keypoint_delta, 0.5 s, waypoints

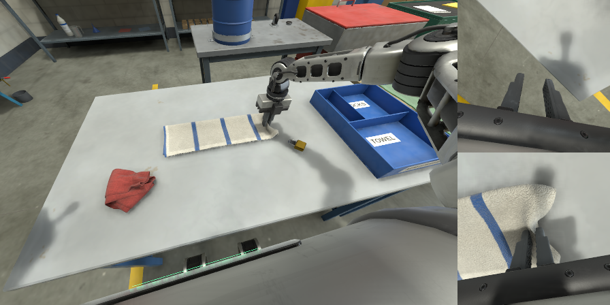R 155 433 466, -5 100 -1, 98 5 21, 9. L -516 305 118, -20 97 13, 64 24 -73, 31. Base. Head -14 54. Camera 454, 0 81 59, 100 0 0

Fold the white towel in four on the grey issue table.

R451444490504500499495500497 L500500500 B500500500 E501499
